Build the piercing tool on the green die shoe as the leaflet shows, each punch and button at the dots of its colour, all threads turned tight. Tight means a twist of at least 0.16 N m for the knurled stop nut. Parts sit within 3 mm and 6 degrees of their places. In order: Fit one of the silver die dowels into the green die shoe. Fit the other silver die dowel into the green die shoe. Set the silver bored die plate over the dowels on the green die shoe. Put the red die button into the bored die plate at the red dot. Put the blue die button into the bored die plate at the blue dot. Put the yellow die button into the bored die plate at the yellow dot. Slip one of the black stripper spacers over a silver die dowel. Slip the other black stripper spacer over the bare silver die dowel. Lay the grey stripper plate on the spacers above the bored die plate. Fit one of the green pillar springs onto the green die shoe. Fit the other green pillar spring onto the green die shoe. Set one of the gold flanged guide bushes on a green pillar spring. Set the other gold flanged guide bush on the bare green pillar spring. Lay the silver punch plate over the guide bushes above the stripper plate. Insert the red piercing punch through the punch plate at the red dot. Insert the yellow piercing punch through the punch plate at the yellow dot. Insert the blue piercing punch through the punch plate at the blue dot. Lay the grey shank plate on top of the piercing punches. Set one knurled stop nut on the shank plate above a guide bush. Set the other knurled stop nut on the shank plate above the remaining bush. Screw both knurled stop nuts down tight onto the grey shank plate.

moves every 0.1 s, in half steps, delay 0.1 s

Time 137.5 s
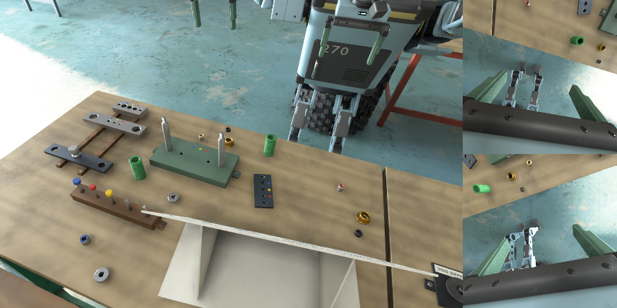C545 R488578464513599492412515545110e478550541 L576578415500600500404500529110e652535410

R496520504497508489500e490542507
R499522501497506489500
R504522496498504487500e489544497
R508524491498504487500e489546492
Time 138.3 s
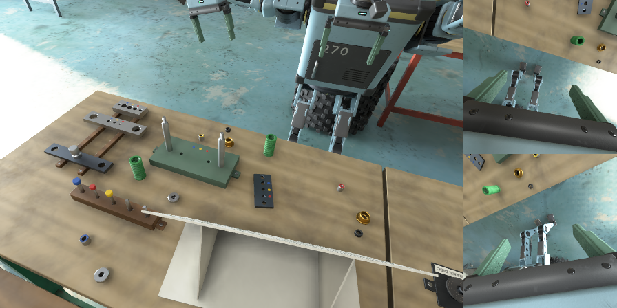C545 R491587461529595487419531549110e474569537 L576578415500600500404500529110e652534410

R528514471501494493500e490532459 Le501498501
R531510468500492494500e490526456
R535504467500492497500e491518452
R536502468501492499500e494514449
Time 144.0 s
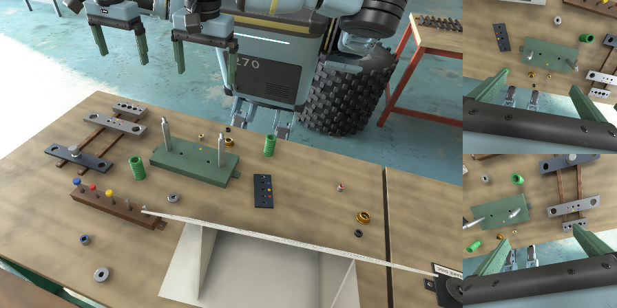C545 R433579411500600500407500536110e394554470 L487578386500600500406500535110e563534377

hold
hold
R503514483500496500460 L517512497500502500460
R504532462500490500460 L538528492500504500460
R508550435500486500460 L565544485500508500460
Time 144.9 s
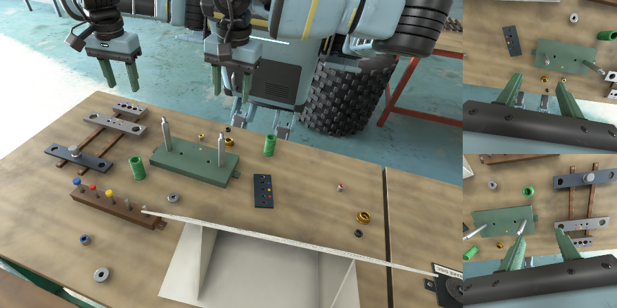C545 R435596389500600501402500519031e398560453 L510593381500600500410500543037e586542368

R511574405500478500500 L595564483501510499500e595540486
R510572404499478499500 L594564480501510499500e593542493
R509572405499478499500 L593564482500512500500e595546500
R509572405497480500500 L593564482500512500500e595544509
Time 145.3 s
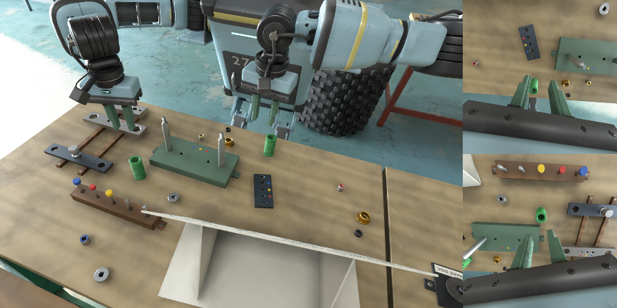C545 R436610371501600501400501505026e407566438 L527605378500600500413500549032e606551366

R510572404499480501500 L593564482500510500500
R510568407499478501500e568526433 L593562482499510499500
R510568412497480500500 L595564483500512497500
R505556438497486500500 L595562483501510499500
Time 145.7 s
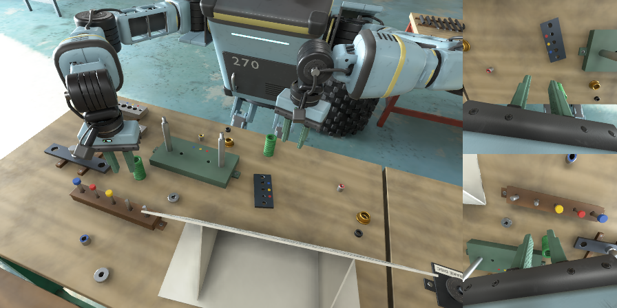C545 R438625351500600501401500489026e421573423 L548619374500600500418500557032e627561371

R502546466 L595562483500510500500
R500524486499498501500 L595562483499510499500
L592562483499510499500
L590560482500510500500e572528564
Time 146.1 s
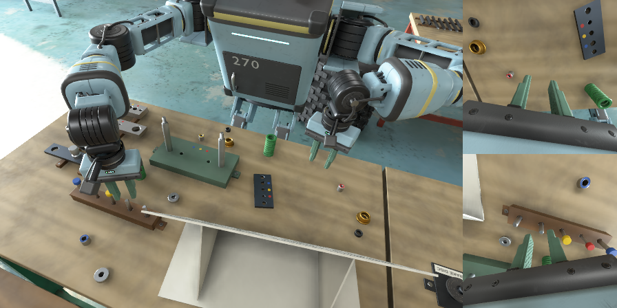C545 R439633344500600501401500485026e426576420 L568633370501600500422500563032e646571383

L585558485500510500500e560520561
L558552489500508500500
L531540494
L511520497
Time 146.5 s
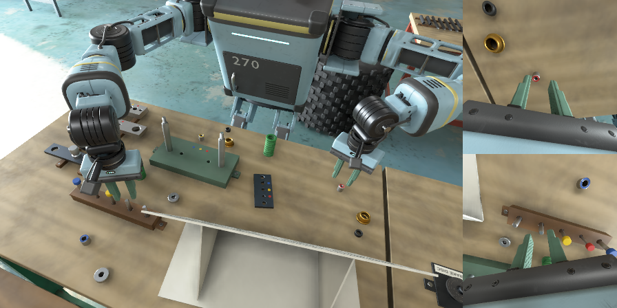C545 R439633344500600501401500485026e426576420 L583645368500600501427499568032e655574392

L501508499499500499500
hold
hold
R497516500
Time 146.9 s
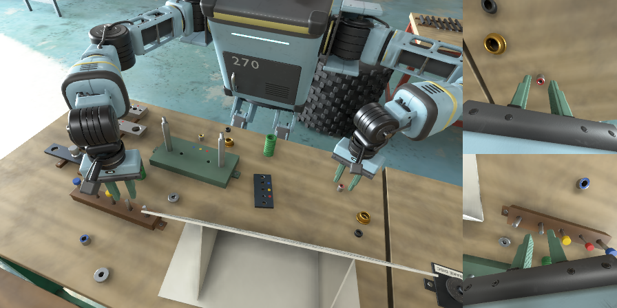C545 R439633344500600501401500485026e426576420 L584647367501600500427500568032e655575392

R496532501
R497538500
R499532499
R500520500
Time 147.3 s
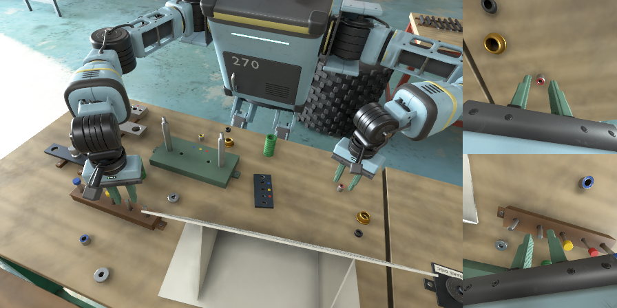C545 R438640344500600501401500485026e426580420 L584647367501600500427500568032e655575392

R501508501500500500474
hold
hold
hold
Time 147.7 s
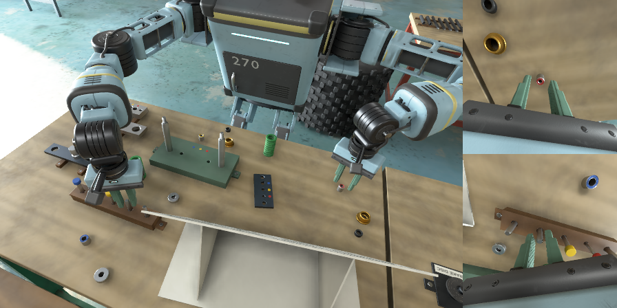C545 R438641344500600501401500485009e426581420 L584647367501600500427500568032e655575392

R500496500
R500474500
R500446500e494468506
R503418508500496500500e487452510
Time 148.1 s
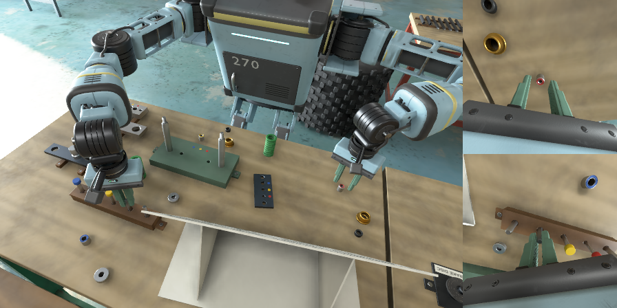C545 R438636344500600501401500485009e425577420 L584646367501600500427500568032e655575392

R509406523500492500500e478450517 L501500501
R523432548500482500500e459466533
R535474573501474499500e448486542
R542496589501470499500e445498547
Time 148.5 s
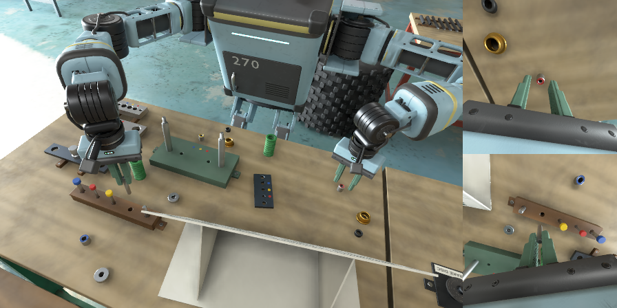C545 R442622352500600500403500475009e417570426 L584647368500600500427500568032e655575392

R548502600501466499500e448502550
R554510608501462499500e454506547
R554520611501460499500e461510543
R554526611501460499500e467512540
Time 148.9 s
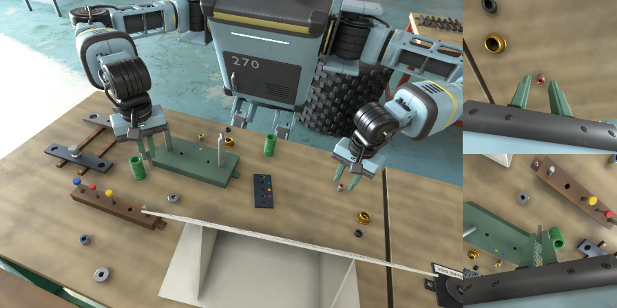C545 R452623373500600500413500451009e407571437 L584647368501600500427500568032e655575392

R554528608501462499500e475512534
R545534591501468499500e483516523
R531536560501478499500
R517532534501488499500
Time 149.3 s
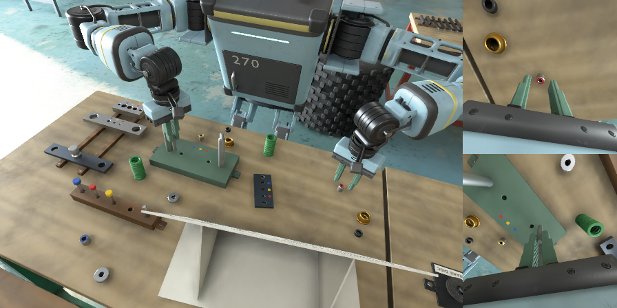C545 R463630393500600500428500431009e403574442 L584647368501600500427500568032e655575392

hold
hold
R500500500
hold
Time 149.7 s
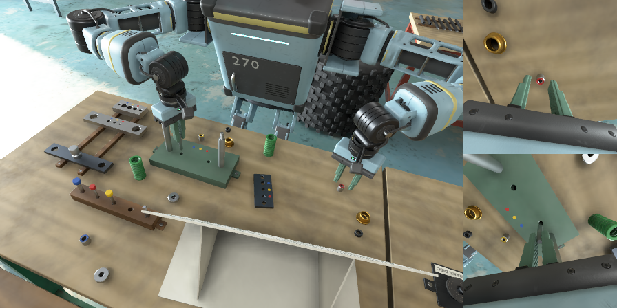C545 R464633396500600501430501428009e403575442 L584646368501600500427500568032e655575392

R499504499
R499508496
R500510494499500501500
R501512496
R501512499
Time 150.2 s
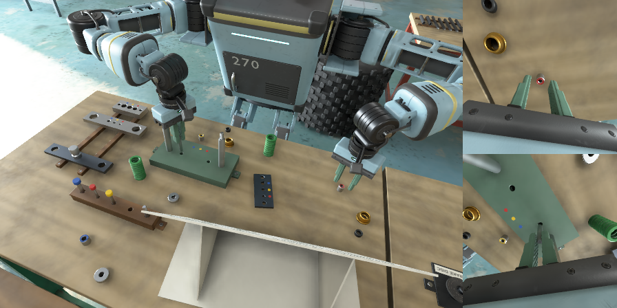C545 R464635395500600500430500428009e403576442 L584646368501600500427500568032e655575392

R500512500
R500514500
R500518500
R500520500
